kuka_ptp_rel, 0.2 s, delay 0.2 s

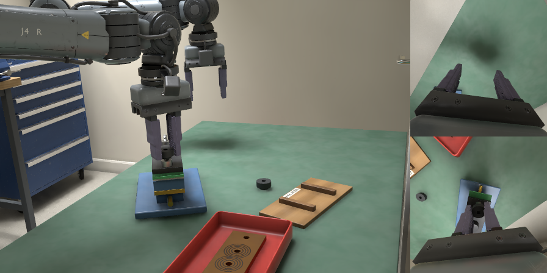R joints -20 11 -26 111 -10 -88 -75, 260 -117 976, 0 0 -100, -92 -39 0, 27. L joints -8 -3 6 102 -36 -95 -61, 377 223 1002, 0 1 -100, 100 -1 0, 72. Torso joints 713. Base. Camera 258 -910 1237, 9 95 -29, 99 -11 -6

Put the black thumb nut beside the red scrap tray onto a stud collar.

R: PTP_REL {A1 0.44, A2 0.34, A3 -2.55, A4 -0.16, A5 10.62, A6 0.06, A7 16.14}
R: GRIP(0.4)
